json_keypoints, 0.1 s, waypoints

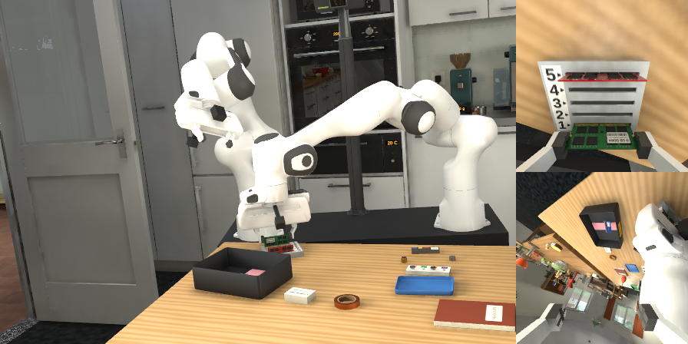R 607 -339 1189, 64 32 -70, -69 63 -35, 80. L 584 -206 903, 0 -1 -100, 31 -95 0, 69. Camera 2252 79 1440, -96 -18 -20, -16 98 -10
{"right": {"points": [530.5, -377.1, 1273.3, 641.8, -370.6, 1206.6, 572.7, -308.0, 1171.7]}, "left": {"points": [584.3, -205.4, 1022.8, 597.6, -248.4, 903.0, 570.2, -163.8, 902.6]}}

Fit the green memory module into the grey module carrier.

{"right": {"points": [530.7, -377.3, 1272.8, 641.9, -369.5, 1206.2, 572.4, -307.3, 1171.7]}, "left": {"points": [584.5, -205.9, 1017.8, 596.4, -242.0, 897.8, 571.9, -170.1, 897.8]}}
